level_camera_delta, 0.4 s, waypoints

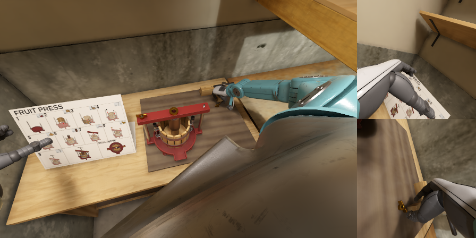R 234 663 598, 21 95 23, -72 0 69, 19, tips 15 23 125, 15 71 126, 7 44 74. L -352 312 169, 24 32 92, 97 -1 -26, 96, tips 15 12 123, 21 -106 124, 4 -106 125. Base. Head -39 55. Camera 731, 0 82 57, 100 0 0

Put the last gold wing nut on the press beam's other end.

R498529498499497500501t500500500i500500500m500500500 L500500500 B500500500 E501500
